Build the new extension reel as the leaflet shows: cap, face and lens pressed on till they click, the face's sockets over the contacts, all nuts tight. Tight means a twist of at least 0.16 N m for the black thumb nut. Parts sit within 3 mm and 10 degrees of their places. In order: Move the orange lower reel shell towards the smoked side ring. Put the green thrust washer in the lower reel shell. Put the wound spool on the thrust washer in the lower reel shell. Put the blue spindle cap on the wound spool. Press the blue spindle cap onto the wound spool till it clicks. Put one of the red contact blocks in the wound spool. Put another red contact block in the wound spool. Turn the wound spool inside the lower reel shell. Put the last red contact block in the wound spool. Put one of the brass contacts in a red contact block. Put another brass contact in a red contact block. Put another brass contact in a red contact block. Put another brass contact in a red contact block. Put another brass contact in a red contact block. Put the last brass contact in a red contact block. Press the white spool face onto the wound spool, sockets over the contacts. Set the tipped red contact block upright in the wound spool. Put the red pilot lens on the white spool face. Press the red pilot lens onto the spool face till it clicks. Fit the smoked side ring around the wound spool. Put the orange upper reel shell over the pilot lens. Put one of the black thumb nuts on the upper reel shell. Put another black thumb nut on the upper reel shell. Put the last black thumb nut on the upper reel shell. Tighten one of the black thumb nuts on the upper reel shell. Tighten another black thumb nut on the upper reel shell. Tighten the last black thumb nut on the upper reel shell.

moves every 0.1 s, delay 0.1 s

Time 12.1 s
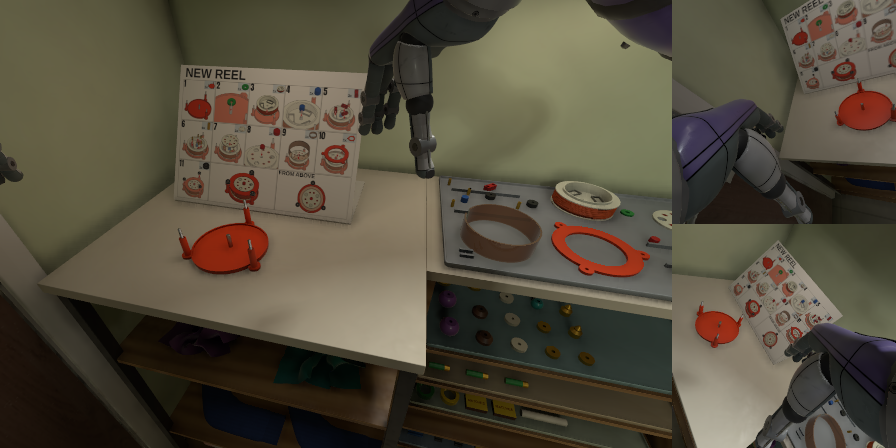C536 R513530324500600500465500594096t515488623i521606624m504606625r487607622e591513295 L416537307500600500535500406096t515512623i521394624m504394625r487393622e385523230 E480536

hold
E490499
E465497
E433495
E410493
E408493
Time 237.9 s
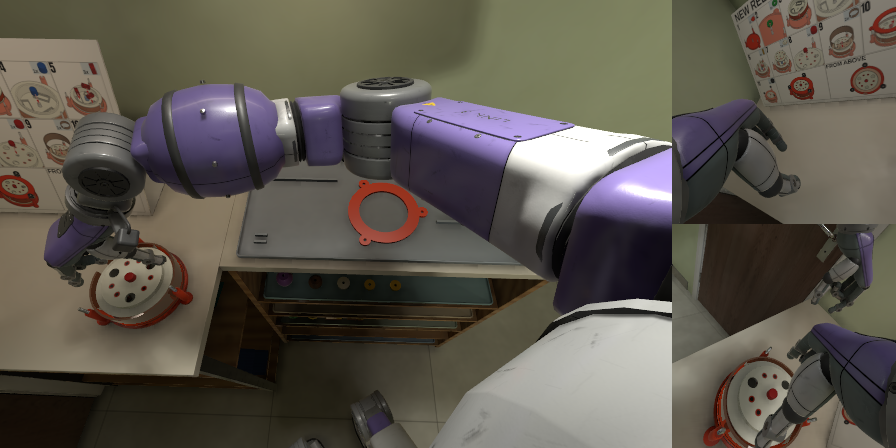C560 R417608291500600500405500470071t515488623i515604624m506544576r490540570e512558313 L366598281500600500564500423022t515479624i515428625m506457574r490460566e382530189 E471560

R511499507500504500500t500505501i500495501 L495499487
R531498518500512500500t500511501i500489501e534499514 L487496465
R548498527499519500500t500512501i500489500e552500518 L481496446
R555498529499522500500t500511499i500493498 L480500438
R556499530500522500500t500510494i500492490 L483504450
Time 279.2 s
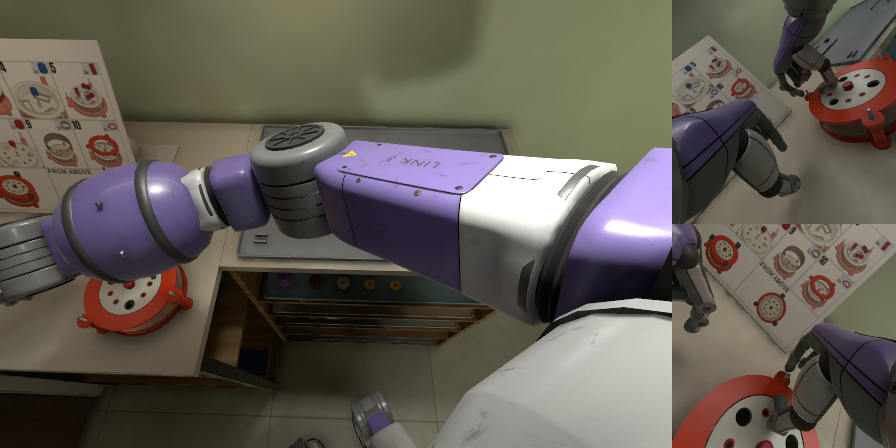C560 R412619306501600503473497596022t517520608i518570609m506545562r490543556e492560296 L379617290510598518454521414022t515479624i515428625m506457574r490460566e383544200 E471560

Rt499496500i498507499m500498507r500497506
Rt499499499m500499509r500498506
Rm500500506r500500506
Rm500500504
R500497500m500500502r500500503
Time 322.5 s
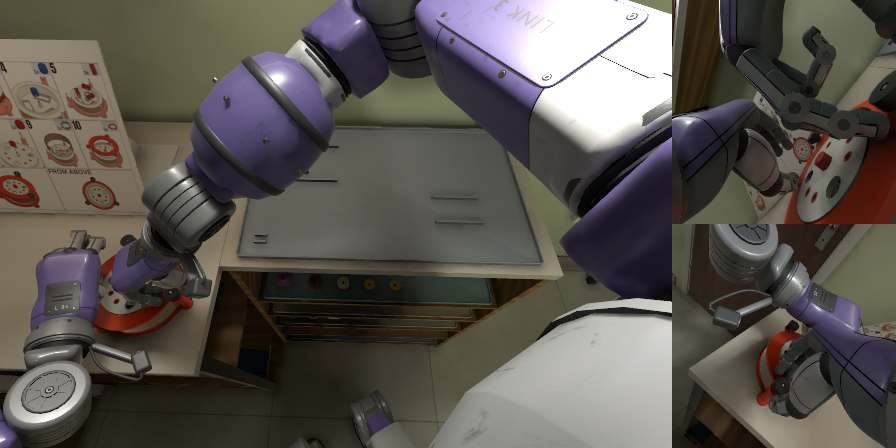C560 R435615285498600500402498479028t515525625i524568625m506568626r490541566e516531323 L404612297453567558499565424030t515476624i524430626m506431626r490460566e386553202 E471560

R499500501499500500500
R499500501500500500500
hold
Lt505516501
Rt500505500i500496500m500496500
Rt500506500i500495500m500494500
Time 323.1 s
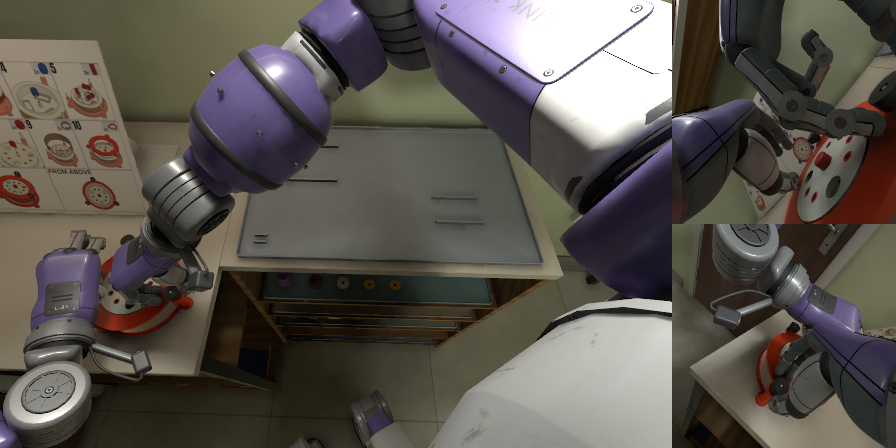C560 R435614285499600500402498478026t515526625i524567625m506567626r490541566e516531323 L404612297453567558499565424030t515476624i524430626m506431626r490460566e386553202 E471560

Rt500506500i500495500
Rt500503499i500499500m500498499
Rt501507498i499498499m500498498r500500499
Rt501512496i499496498m500495497r500500497 Lt504516502
R500501500500506500500t501514496i499494498m500494498
R500501499500525499500r500500497e509529499
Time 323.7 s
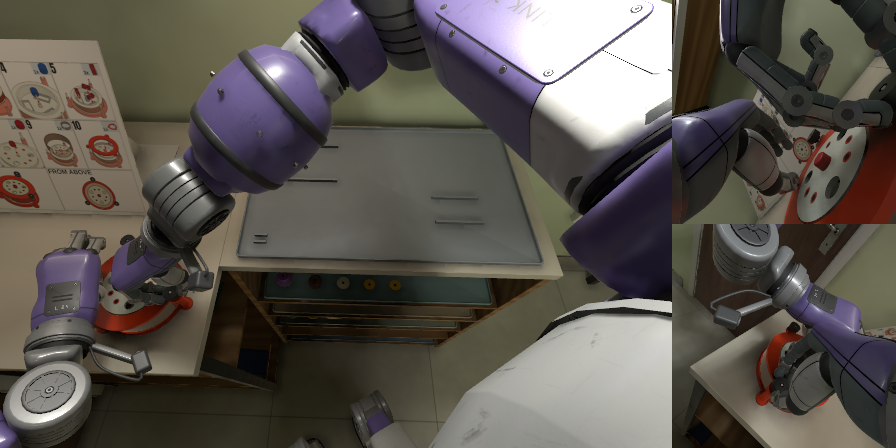C560 R435615285499600500402499481015t515532624i523562624m506562624r490541564e517532323 L404612297453567558499565424030t515476624i524430626m506431626r490460566e386553202 E471560

R499501500500544500500r500500497e506543494 Lt504516501
R499500501500554501500m500494498
R499500501501557501500t503512496r500500497e481539482
R498500500501557500500
R498500500501557500500r500501497e464529471
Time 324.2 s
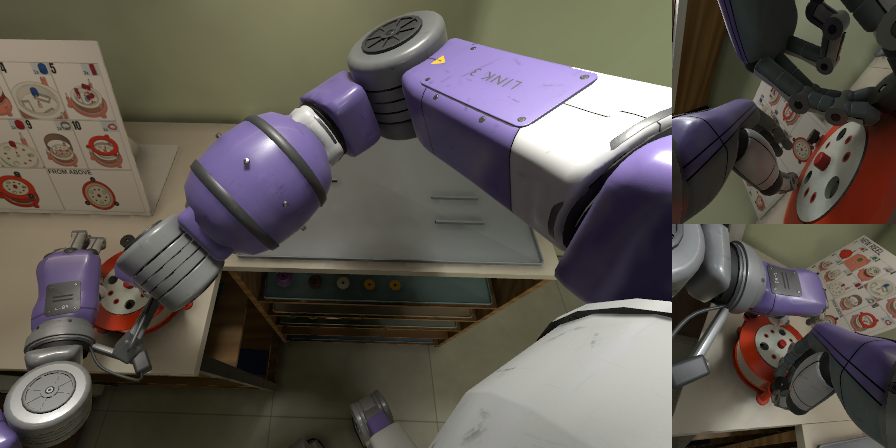C560 R435614285499600500422499563015t515532624i524562625m506562625r490541559e512551317 L404612297453567558499565424030t514475624i524430626m506431626r490460566e386553202 E471560

R498500500501556500500
R498500500501556499500e467533459
R498500500501554499500m500495498r500501498e469526459
R499501500501553499500e461493472
R499501500501555499500e455466480
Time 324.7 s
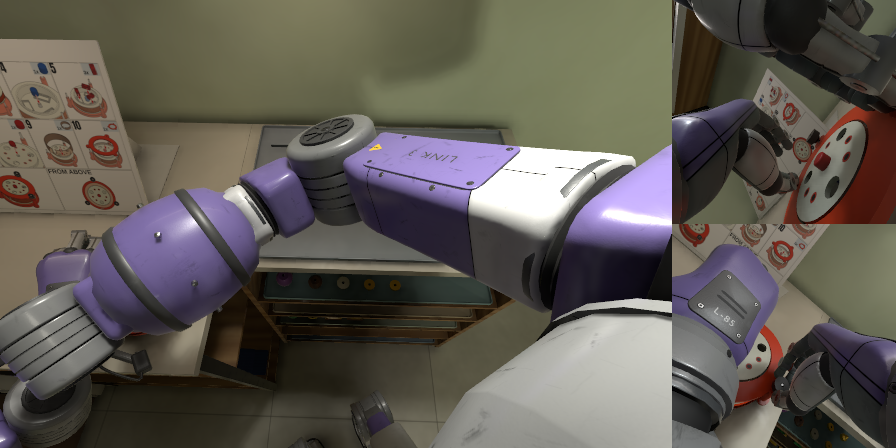C560 R435615285500600501507499600014t515533624i524562625m506562625r490542556e496562300 L404612297453567558499565424030t514476624i524430626m506431626r490460566e386553202 E471560

R499499501501551499500e461463483
R499499501501532500500
R499500500500513500500e491492495
R500500500
hold
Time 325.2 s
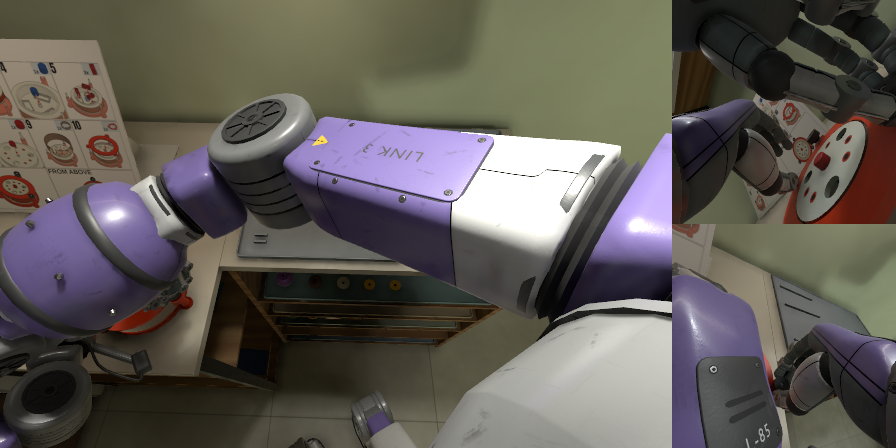C560 R434614285501600501552498585014t515533624i524562625m506562625r490542556e485552295 L404612297453567558499565424030t514476624i524430626m506431626r490460566e386553202 E471560

hold
R499500501500506500500t501508498i499496499m500496499e497498497
R499499501500507500500t500502500i500499500m500499500
R500499500500487499500t500499500i500501500m500501500e506503506
R500499500500461500500i500502500m500501500e520511517
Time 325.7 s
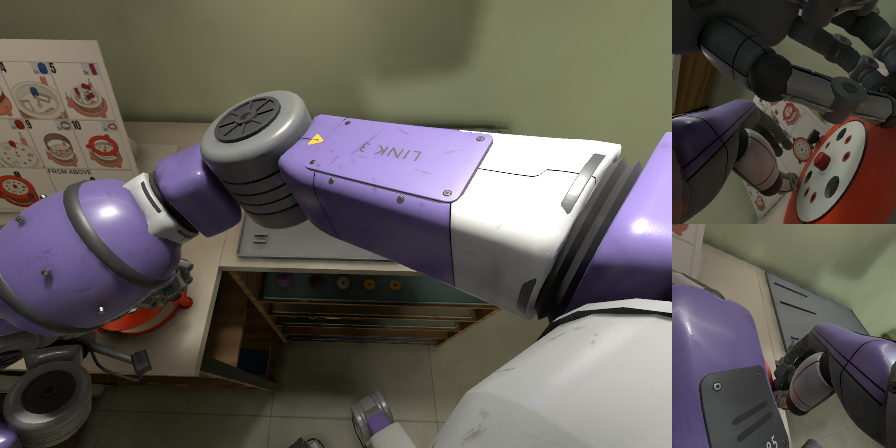C560 R435614285501600501551498586017t515531624i524563625m506563625r490542556e486552295 L404612297453567558499565424030t514476624i524430626m506431626r490460566e386553202 E471560

R500499500499447500500t500499500i500502500m500502500e532517524
R500499500499444500500t500498500i500502500m500502500e540520526
R501501501500444500500t500497500i500502500m500503500e540510529 Lt505515501
R501501501500443501500r500500501e540497532
R500501501500444501500t500497500i500501500m500502500r500499504
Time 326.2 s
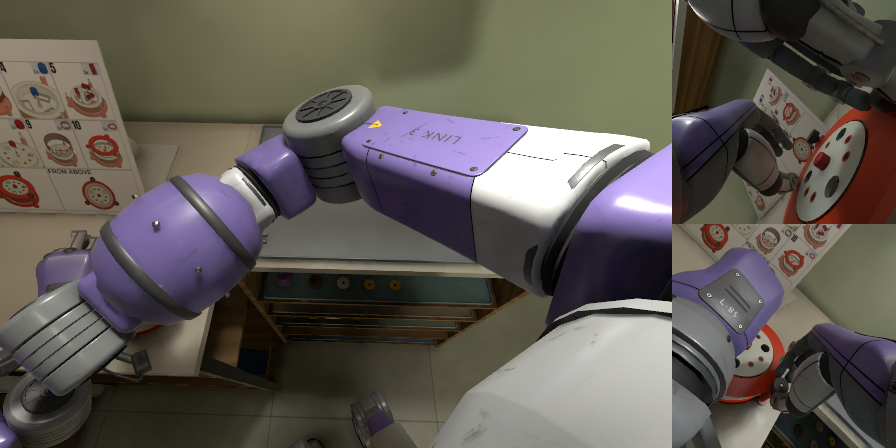C560 R435614285500600502458498591024t515528624i524566625m506567625r490542556e503557309 L404612297453567558499565424030t514476624i524430626m506431626r490460566e386553202 E471560

R500501501499444500500i500502500r500499505
R500500501499444500500m500501500r500499505e535471528
R501500501499444500500t500499500r500499505
R501502501499443500500r500499505e520461519
R500503501498448500500
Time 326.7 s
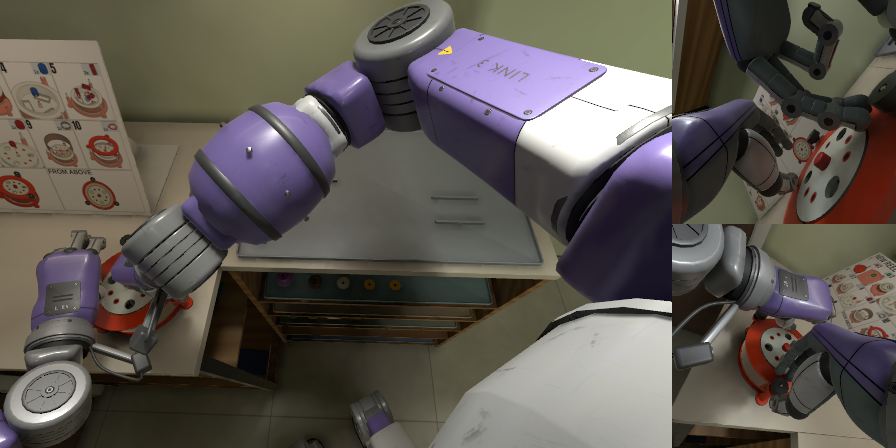C560 R435615285499600502401499514027t515526624i524568625m506568625r490540564e519543322 L403612297453567558499565424030t514476624i524430626m506431626r490460566e386553202 E471560

R498500502498468501500
R498499502498488501500
hold
hold
hold
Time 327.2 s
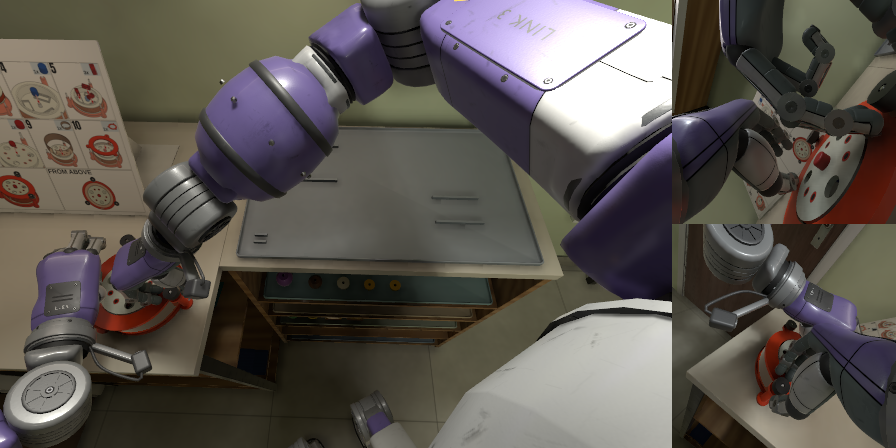C560 R435614285498600500401498485027t515526624i524568625m506568625r490540566e518535324 L404612297453567558499565424030t514476624i524430626m506431626r490460566e386553202 E471560

hold
R499501501500500500500 Lt506515502
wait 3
Rt500502500i500499500m500497500 Lt506515501
Rt500504500i500497500m500495500
Rt500504500m500495500
Rt500504500i500497500m500496500
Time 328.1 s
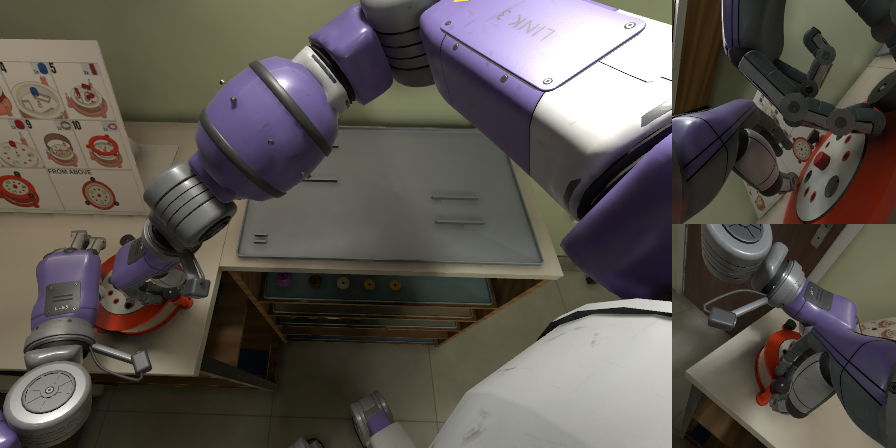C560 R435615285498600500401498485021t515529624i524566625m506564625r490540566e518535323 L404612297453567558499565424030t514475624i524430626m506431626r490460566e386553202 E471560

Rt500503500i500497500
Ri500496500m500499500
Rt500503499i499500500m500498499
Rt500505498m500497498r500500497
R499500500500503500500
R500501500500521499500t501506499i500497499m500496499r500500497e504519498
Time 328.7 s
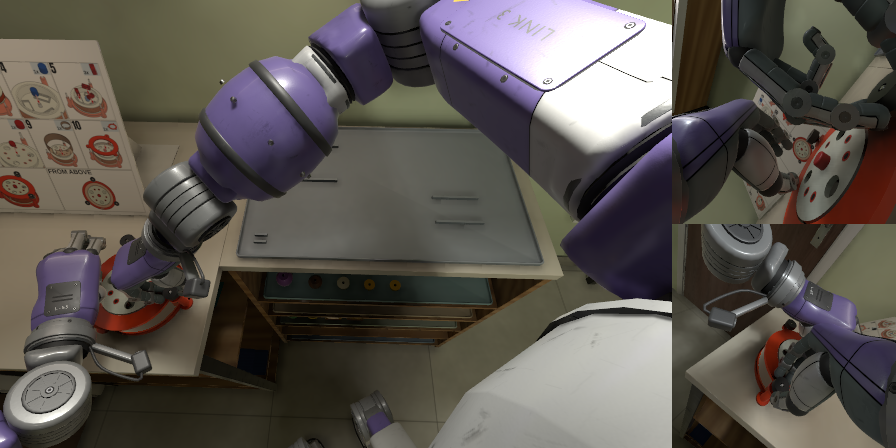C560 R435615285498600500401498485017t515531624i523564625m506562625r490540564e519535323 L404612297453567558499565424030t514475624i524430626m506431626r490460566e386553202 E471560

R500500500500542499500r500500497
R499500500500554500500t501506499m500496499e491542486
R498500500501556501500t501507498m500495498r500501497
R498500500501556501500t502509498i499496499m500494498r500501497e470532475 Lt506514502
R498500500501556500500t502511497
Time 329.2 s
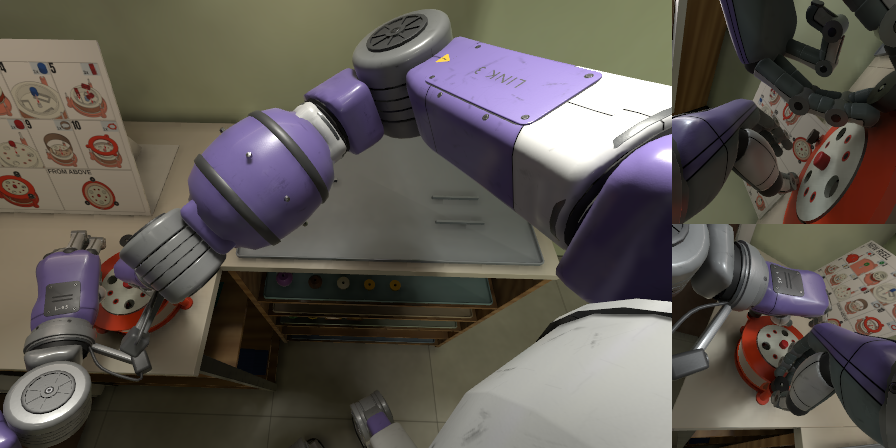C560 R435615285499600500419499558016t514531624i523563625m506561625r490541560e513553316 L404612297453567558499565424030t514475624i524430626m506431626r490460566e386553202 E471560

R498500500501555500500t502513496i499496499r500501498
R498499500501555500500t503514496i500496499m500495498r500501498e467532458
R498500500501555499500m500494498e465516462
R498501499501555499500r500501499e456482474
R498500500501556499500e453461481
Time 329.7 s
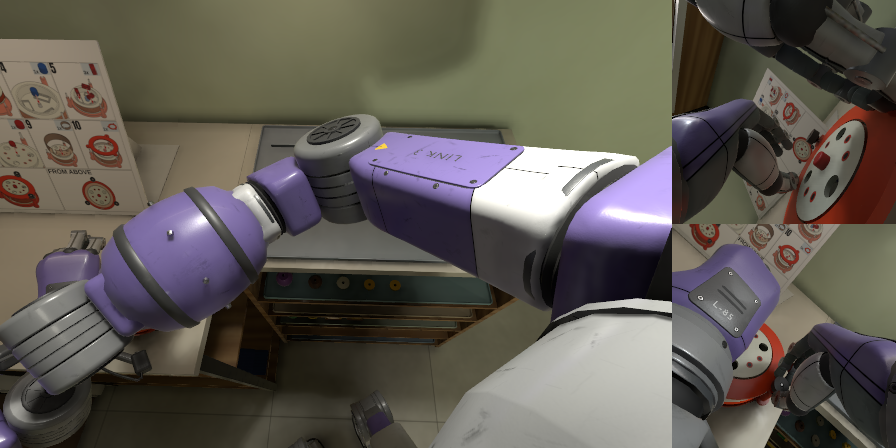C560 R435615285500600500502500600015t514532624i524562625m507561625r490542556e494561299 L403612297453567558499565424030t514475624i524430626m506431626r490460566e386553202 E471560

R498499501501552499500e462464482
R498499501501535500500 Lt506515502
Re491492494
R499500501500503500500
Lt506516501
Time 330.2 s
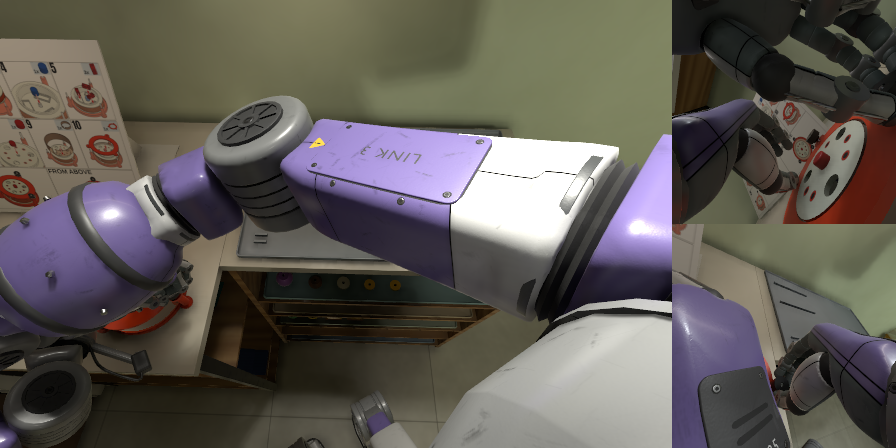C560 R435615285501600502558498582015t514532624i524563625m507561626r490543556e484552294 L404612297453567558499565424029t514475625i524430626m506431626r490460566e386553202 E471560

hold
Rt503509498i499496499m499495498 Lt506516501
R499499501500505500500t501503499i500499499m500498499e498497498
R499499501500507500500t500499500i500501500m500501500e497497498 Lt506516501
R499499501500487500500t500499500i500501500e506503506
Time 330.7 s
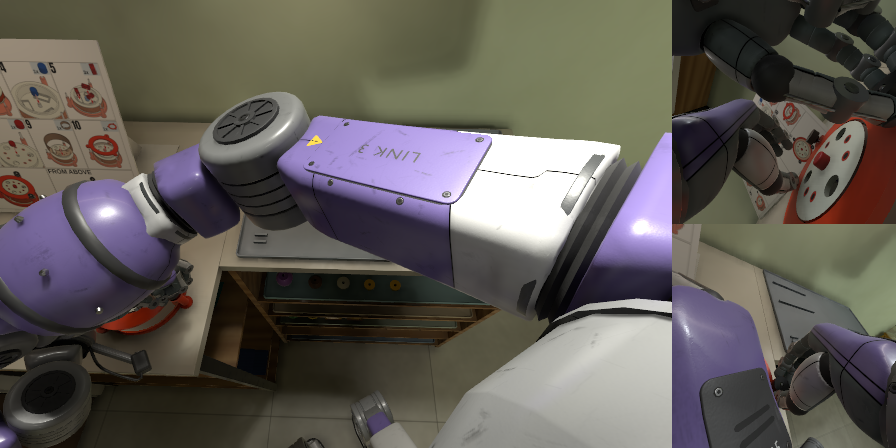C560 R434615285501600502562498579016t514531624i524563625m506561626r490543556e484551293 L403612297453567558499565424030t514475624i524430626m506431626r490460566e386553202 E471560

R500499500499462500500t500499500i500502500m500502500e520511517 Lt506516501
R501499500499448500500t500498500i500503500m500502500e531517524 Lt506517501
R501500500500444500500t500496500i500504500m500504499e537520525
R500501500500445500500i500501500e539514527
R500500500500444500500m500504500r500499503
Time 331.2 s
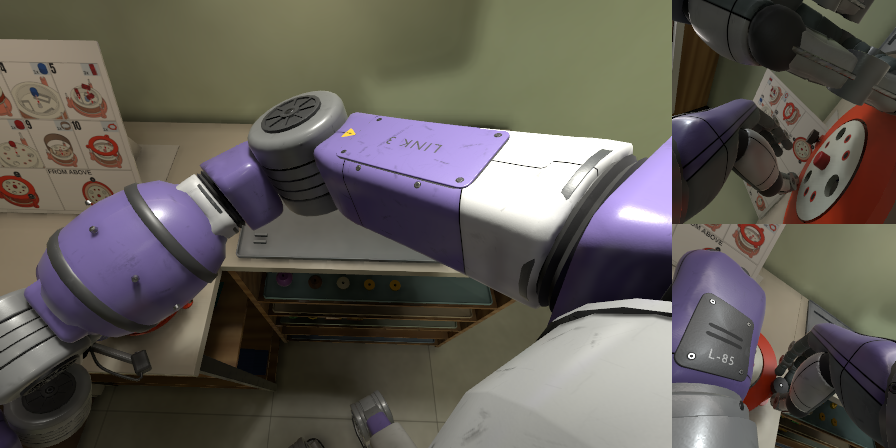C560 R435614285500600502494498600024t514528624i524567625m506566625r490543556e498558305 L403612297453567558499565424030t514475624i524430626m506431626r490460566e386553202 E471560

R501501500500444500500t501499500i500500501r500499505
R501500501499443500500t501499500m500501500r500499505e537473535
R501501501499444500500i500501500r500499505
R500501501499445500500r500499504e532468525
R500502501498444500500r500499504 Lt506516502
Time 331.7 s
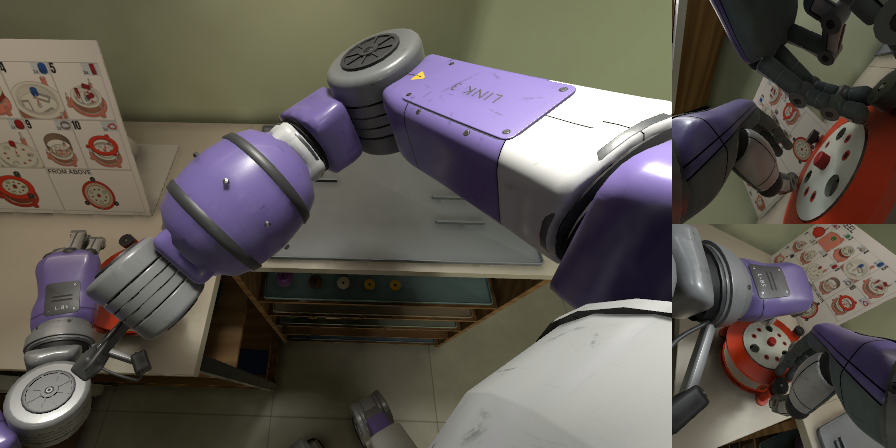C560 R435614285499600502413498550027t515526624i524568625m506568625r490541563e516546320 L403612297453567558499565424030t514476624i524430626m506431626r490460566e386553202 E471560

R500502501498448500500e511459514
R500501502498466501500 Lt506515502
hold
R499500502499498500500
hold
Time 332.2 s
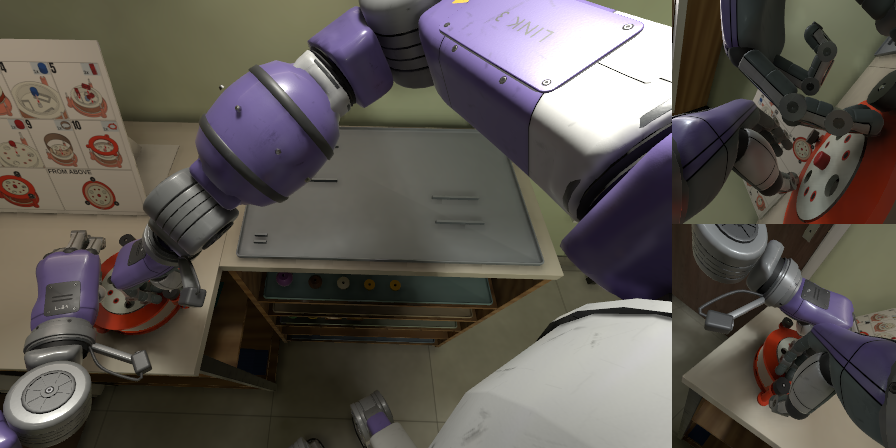C560 R435615285498600500400498492027t515526624i524568625m506568625r490540566e518535323 L404612297453567558499565424030t514475624i524430626m506431626r490460566e386553202 E471560

hold
Rt500502500i500498500m500497500
Rt500504500i500496500m500495500
Ri500496500m500495500
Rt500504500i500496500m500496500
Rt500499500i500501500m500499500
